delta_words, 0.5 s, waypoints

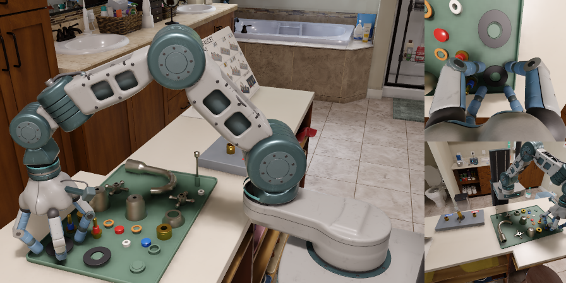R -323 559 701, 0 100 0, -91 0 -42, 62, tips 0 -40 157, 40 0 157, 0 40 157, -40 0 157. Base. Camera 589, 0 43 90, 100 1 0

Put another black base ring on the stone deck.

R right 0 close 42t500518497i478500496m500479496r522500496 B500500500
